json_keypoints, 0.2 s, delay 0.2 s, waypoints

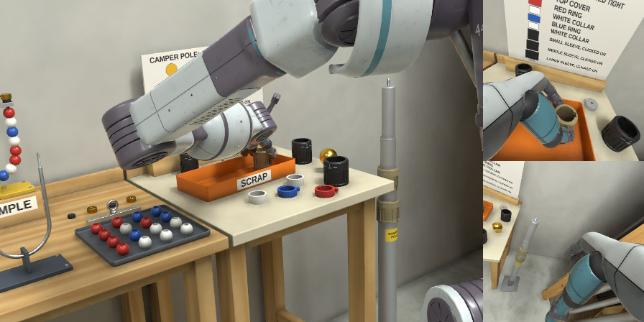R 539 -364 1166, 0 0 -100, 100 0 0, 119, tips 21 -14 152, 30 130 154, 6 130 155. L 840 193 882, 48 -52 -70, -73 -68 0, 29, tips 23 -24 153, 23 -92 155, 9 -56 79. Camera -815 522 1367, 95 -15 -29, -18 -98 -7
{"right": {"points": [539.5, -363.8, 1286.1, 469.7, -363.9, 1166.3, 608.7, -363.8, 1166.0], "thumb": [21.3, -13.6, 151.9], "index": [29.9, 129.6, 153.6], "middle": [5.7, 130.3, 154.5]}, "left": {"points": [781.9, 255.6, 966.2, 822.0, 176.4, 881.9, 857.7, 209.7, 881.8], "thumb": [22.7, -24.3, 152.9], "index": [22.7, -91.6, 154.6], "middle": [9.0, -55.5, 79.0]}}

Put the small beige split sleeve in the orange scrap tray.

{"right": {"points": [539.3, -364.4, 1286.4, 469.8, -364.5, 1166.4, 608.8, -364.4, 1166.5], "thumb": [21.2, -13.5, 151.9], "index": [30.0, 129.5, 153.6]}, "left": {"points": [781.4, 254.6, 965.3, 819.5, 173.7, 880.9, 858.9, 210.4, 880.6], "thumb": [22.9, -19.4, 153.0], "index": [22.2, -96.0, 154.8], "middle": [9.0, -55.6, 79.1]}}
